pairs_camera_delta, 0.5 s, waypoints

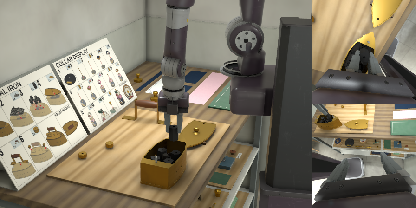R 567 -108 1758, -68 64 35, 14 -36 92, 94. L 58 77 1616, 2 86 52, 99 5 -13, 27. Base. Camera 818, 1 -93 -37

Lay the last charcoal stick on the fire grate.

R: position x=+0 y=+0 z=+1 | L: position x=+0 y=+12 z=+2 rotation rx=-0.3 ry=-0.1 rz=+0.1 grip=-6 | base forward=+0 left=+0 turn_left=+0.0
